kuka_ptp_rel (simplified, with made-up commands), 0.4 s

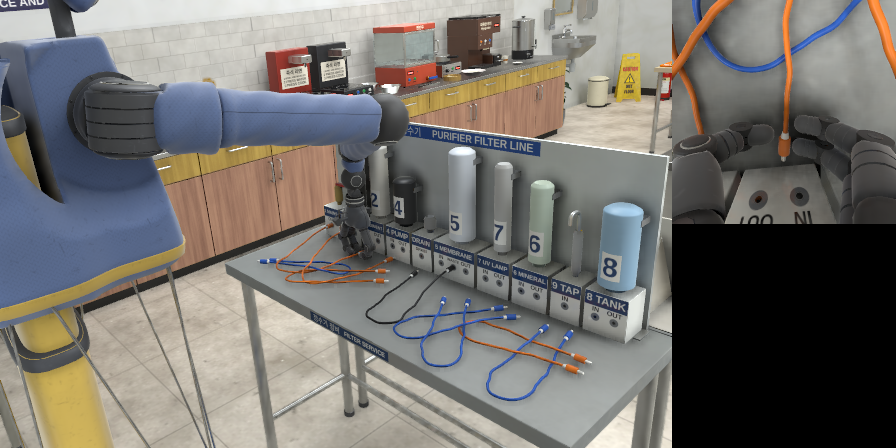R joints 82 9 -109 77 -67 -4 72, 801 74 4, 1 2 -100, 7 100 2, 22, tips 0 -23 158, 15 21 160, -15 21 160. Torso joints 859. Camera -225 -1323 788, 52 77 -36, 81 -59 -8

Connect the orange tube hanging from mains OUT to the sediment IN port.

PTP_REL {A1 -0.37, A2 -0.25, A3 -0.08, A4 -0.68, A5 0.15, A6 0.11, A7 -0.33}
GRIP(21.7)
